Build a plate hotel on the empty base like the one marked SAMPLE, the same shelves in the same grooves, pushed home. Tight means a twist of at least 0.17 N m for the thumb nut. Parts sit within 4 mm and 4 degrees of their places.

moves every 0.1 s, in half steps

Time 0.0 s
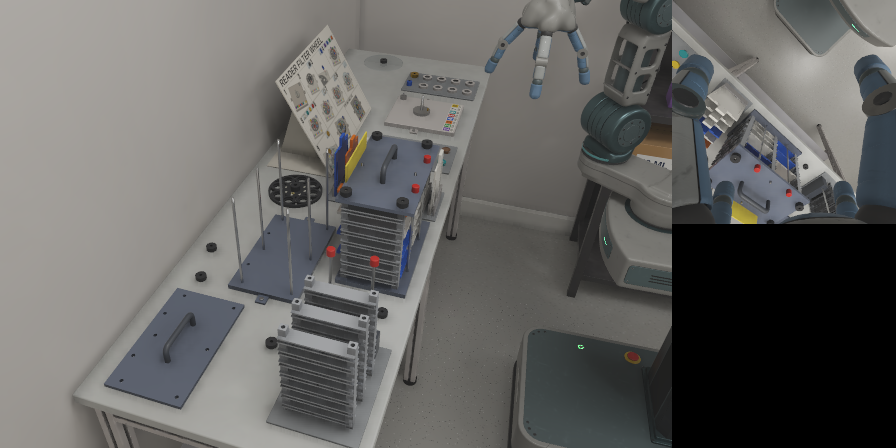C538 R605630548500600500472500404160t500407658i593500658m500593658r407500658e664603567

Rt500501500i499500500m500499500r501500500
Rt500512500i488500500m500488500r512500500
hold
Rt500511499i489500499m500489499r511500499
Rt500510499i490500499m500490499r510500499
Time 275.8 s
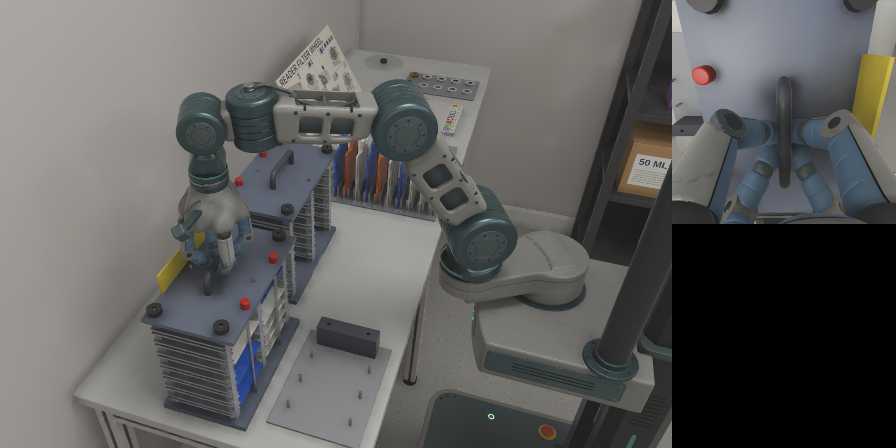C538 R455672448499600500456500590010t500486655i514500656m500515656r488500657e527610457

Rt500495500i504500500m500504500r495500500
R504500500t500484501i516500500m500515500r481500500
Rt500480502i519500500m500519501r478500500
Rt500487502i518500500m500518501r485500501
Rt500496501i507500501m500506501r494500501
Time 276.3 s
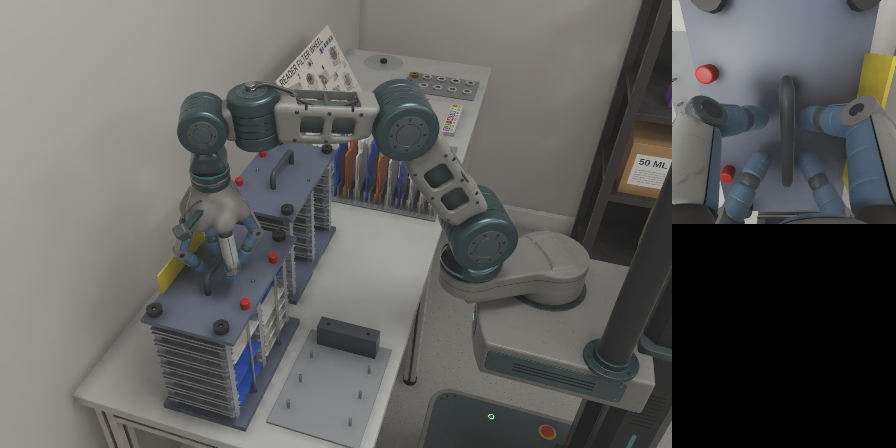C538 R455671448500600500456500590048t500467657i534500657m500534657r468500657e527610457

Ri500500501
Rm500497500
Rm500498500
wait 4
R500498500
R500480500
R500458500
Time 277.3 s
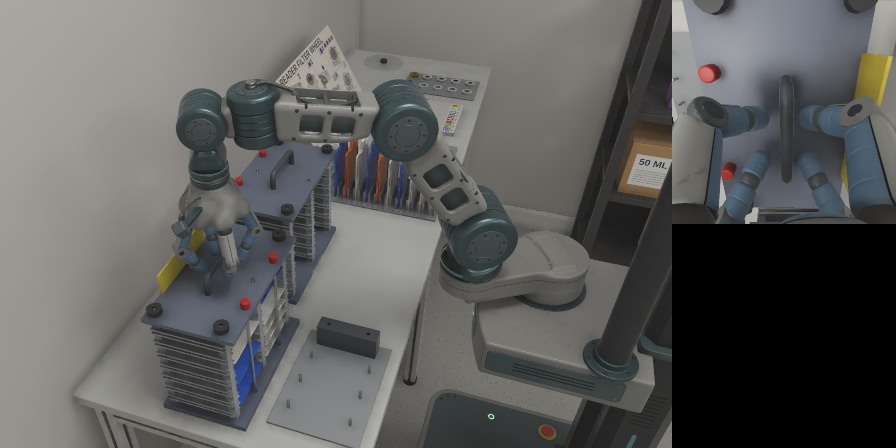C538 R455670448500600500456500590045t500468657i532500658m500532657r467500658e527610457

R503448501
R501452502
R501468502
hold
hold
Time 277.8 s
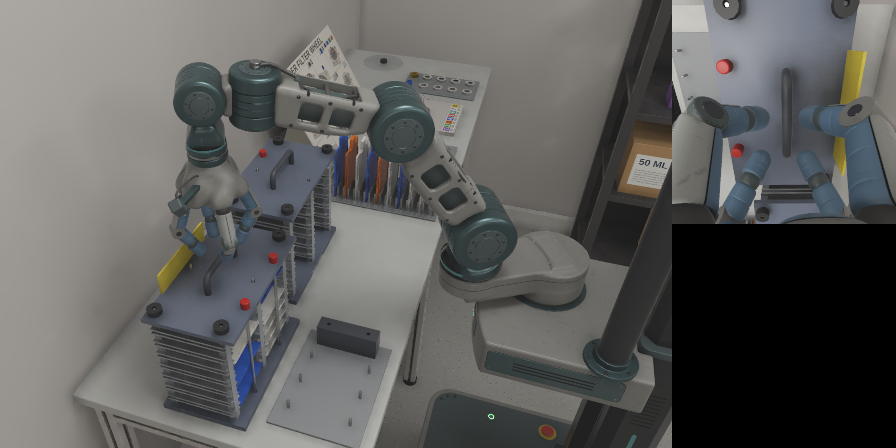C538 R456660448500600500456500590045t500468657i532500658m500532657r468500658e526611457

hold
R500498500t500502500i496500499m500498500r504500499
R500496500t500510497i484500494m500485495r516500494
Rt500504498i492500497m500494498r508500497
Rt500512495i482500492m500482492r518500492
Rt500496502i507500503m500506503r493500503
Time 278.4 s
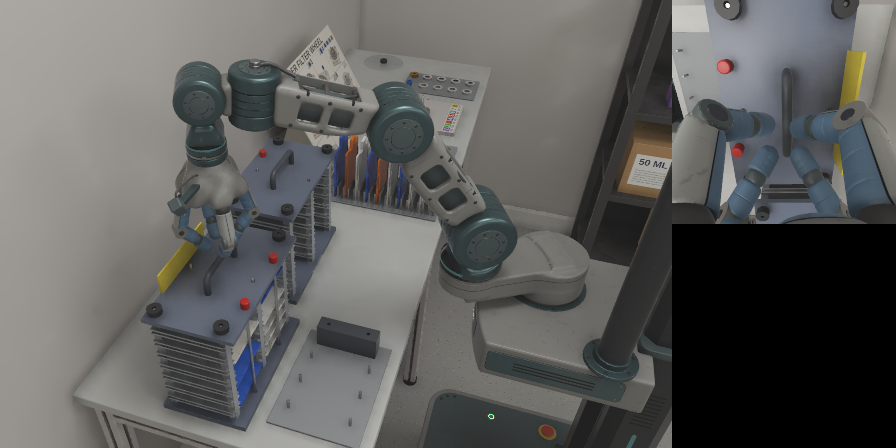C538 R455660448500600500456500590022t500478654i518500652m500519653r482500652e525611457

hold
Rt500489503m500509504r507500500
Rt500494501m500504502r515500493
Rr515500493
Rr515500492
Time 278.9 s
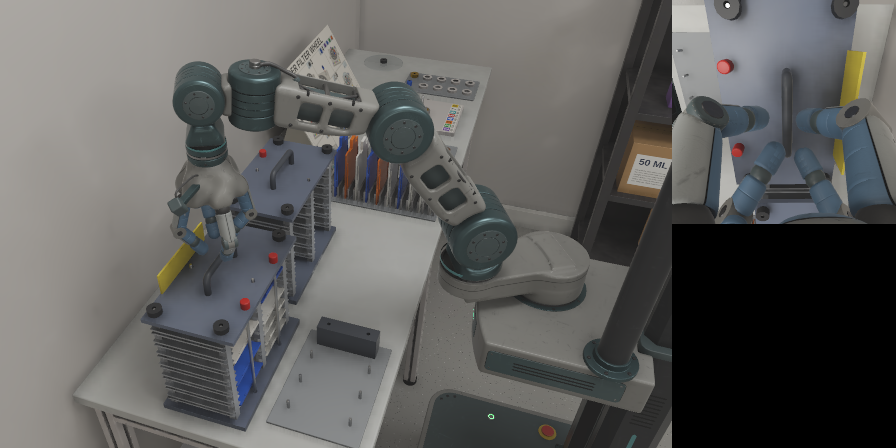C538 R455660448500600500456500590041t500468657i529500657m500528657r488500651e525611457

Rr514500490
Rr513500490
Rr513500489
Rr512500489
Rr511500488
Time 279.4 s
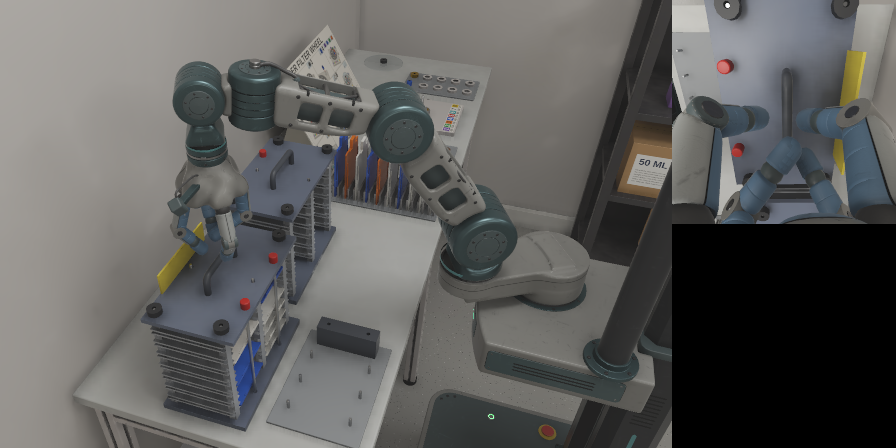C538 R455660448500600500456500590042t500468657i529500657m500528657r509500635e525611457

Rr511500488
Rr510500487
Rr509500487
Rr508500487
Ri493500501r505500489
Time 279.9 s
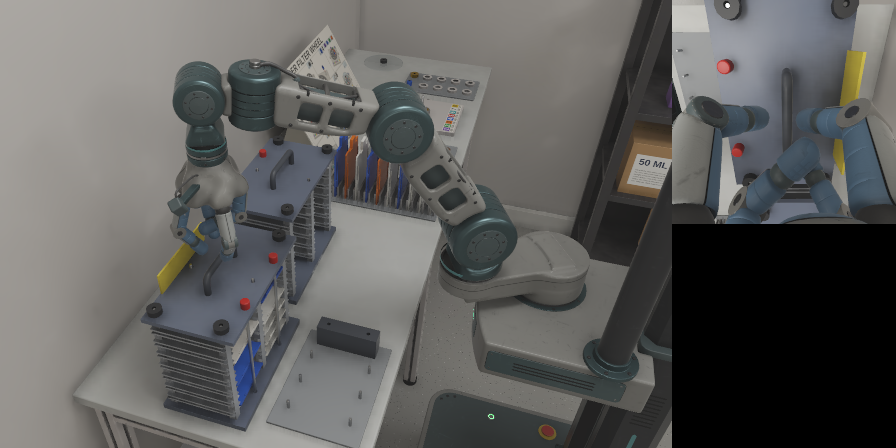C538 R455660448500600500456500590042t500468657i529500657m500528657r523500616e525611457

Ri489500497r503500491
Ri484500493r501500493
Ri485500493r500500494
Ri485500492r500500494
Ri486500491r500500494
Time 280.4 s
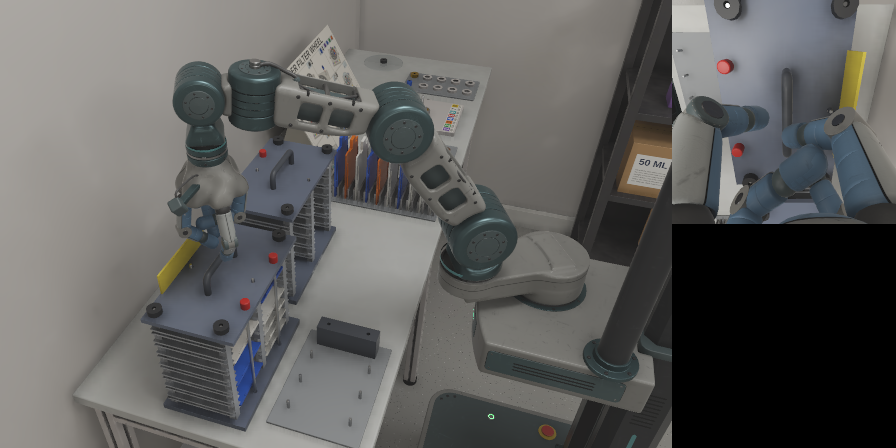C538 R455660448500600500456500590042t500468657i508500649m500528657r524500606e525611457

Ri486500491r500500494
Ri487500490r500500494
Ri488500489r499500495
Ri488500489
Ri489500488
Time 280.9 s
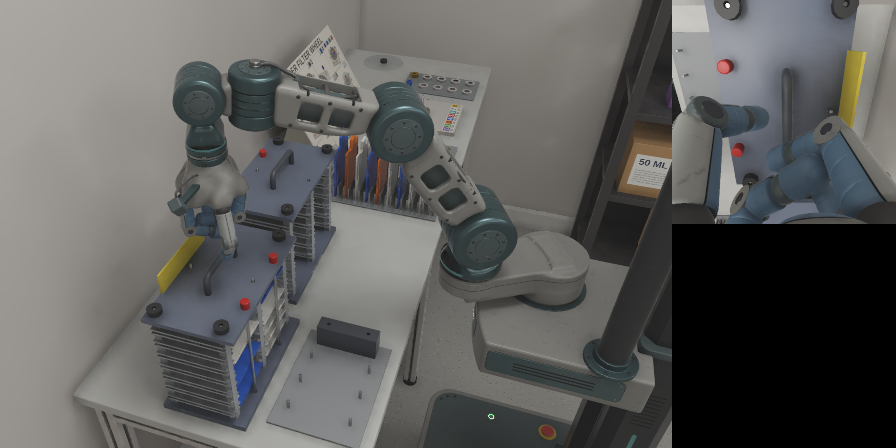C538 R455660448500600500456500590042t500468657i490500634m500528657r523500598e525611457

Ri490500489
hold
R501498502500498500500
R508496514499496503500r501500501
R518496525498494505500
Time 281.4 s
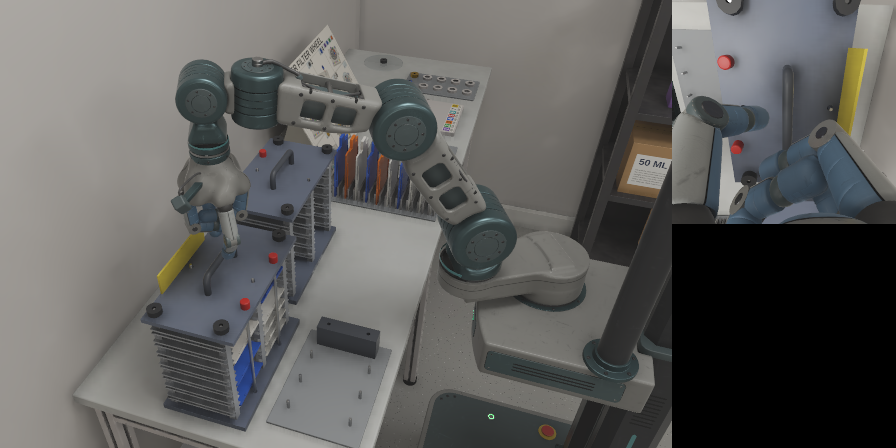C538 R456660450499600500454500589042t500468657i485500628m500528657r523500597e527610458

R523494532499494507500e538472542
R520494531499494507500e530480574
R520494535499494507500e526488589
R523492533497494508500e529490581
R525492528497496508500e533490566
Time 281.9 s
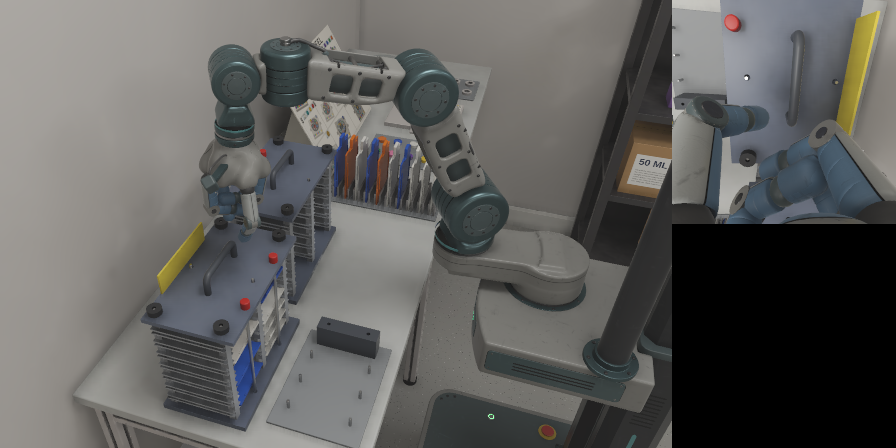C538 R461658457492600498450498586042t500468657i485500628m500528657r523500597e536605474

R525494526497496508500e535490550
R523496527497496508500e536488541
R523494527496496506500
R533490545498492510500
R552486578496488517500
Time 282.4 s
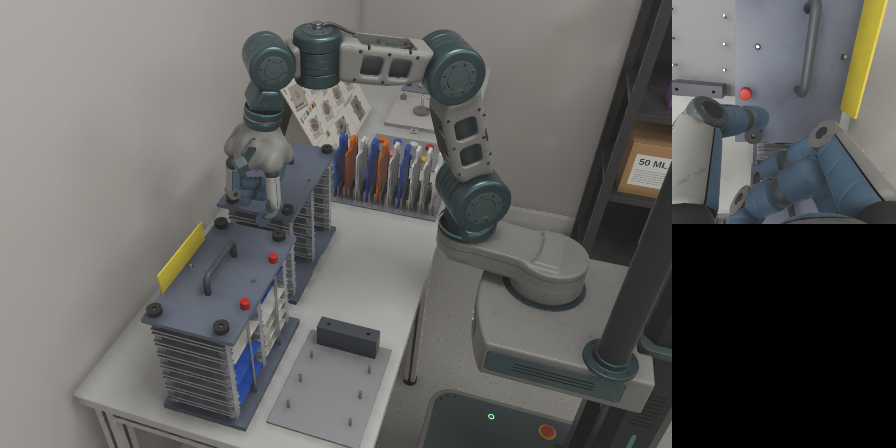C538 R469656468483598495445494583042t500468657i485500628m500528657r523500597e548601485

R573486601495482519500
R581494609498474516500
R579506605505468511500
R577516601509464505500
R579522605512462501500
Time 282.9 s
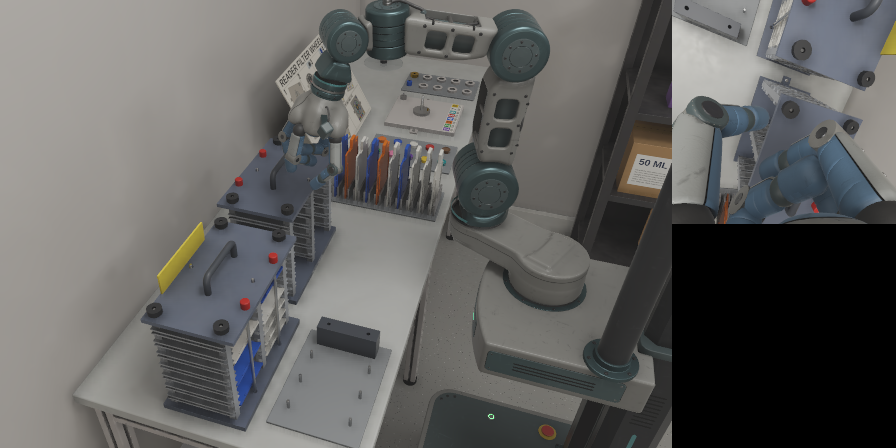C538 R490656495473596492426484565042t500468657i485500628m500528657r523500597e577598500

R578528603514460498500
R578532599515458495500
R578534597517458495500
R578534599519460494500
R579534596519464494500e551504506
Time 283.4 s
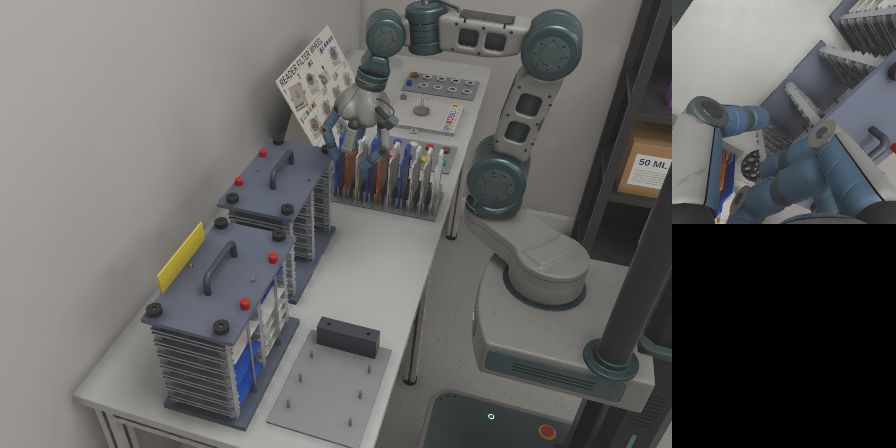C538 R512665522478598497407480530042t500468657i485500628m500528657r523500597e594599504

R580532594521470493500e550504504
R583532595523476492500
R582530593523484492500
R584530592525494491500
R587528593528502490500
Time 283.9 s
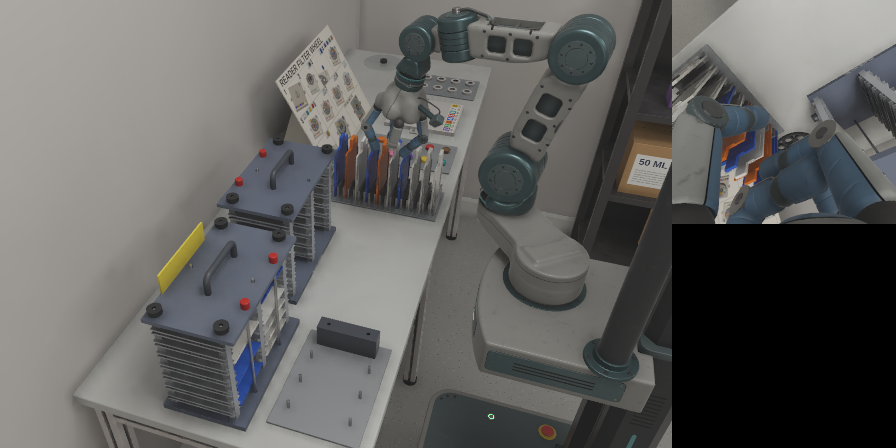C538 R535674547484598513402482511042t500468657i485500628m500528657r523500597e606600502

R587526593527508488500
R585524594526508489500
R586522596522506490500
R579518590516502493500
R561514574511500495500
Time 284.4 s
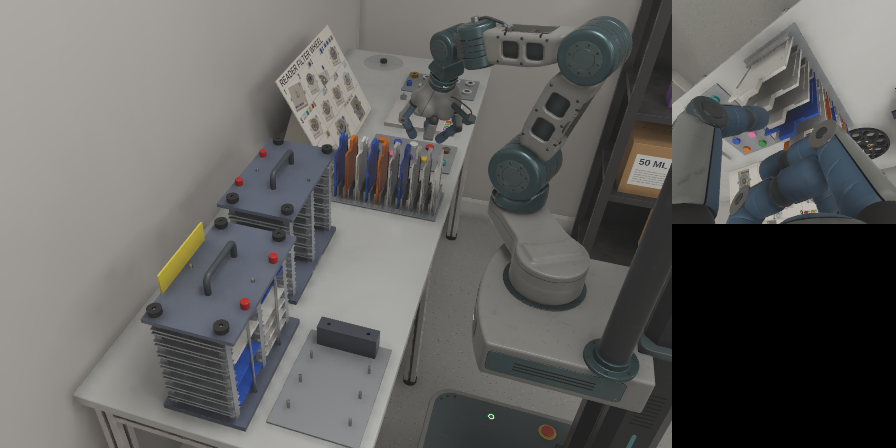C538 R558680571492595530401488512042t500468657i485500628m500528657r523500597e611600501

R540508552507500497500
R518502525
hold
hold
hold
